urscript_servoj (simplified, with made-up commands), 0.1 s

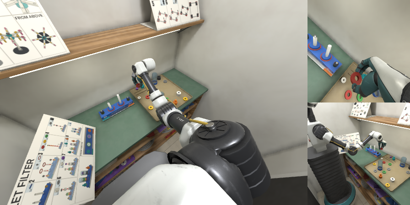R joints 39 17 77 23 -81 -12, 616 -340 195, -1 0 -100, 99 17 -1, 34, tips 15 21 124, 24 70 125, 6 70 125, -10 41 59, -21 41 54. Torso joints 442. Base. Head -38 50. Camera 54 -52 720, 50 -39 -77, -62 -79 0
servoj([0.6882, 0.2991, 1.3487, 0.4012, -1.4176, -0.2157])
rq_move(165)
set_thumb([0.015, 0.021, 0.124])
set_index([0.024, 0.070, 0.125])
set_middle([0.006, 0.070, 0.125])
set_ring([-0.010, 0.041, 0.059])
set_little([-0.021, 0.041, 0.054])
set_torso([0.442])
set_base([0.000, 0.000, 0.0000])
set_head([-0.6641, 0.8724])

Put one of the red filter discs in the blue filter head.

servoj([0.7377, 0.1754, 1.3052, 0.3223, -1.4278, -0.2657])
rq_move(203)
set_thumb([0.015, 0.026, 0.123])
set_index([0.023, 0.069, 0.124])
set_middle([0.006, 0.067, 0.125])
set_little([-0.021, 0.040, 0.054])
set_base([0.000, 0.000, -0.0003])
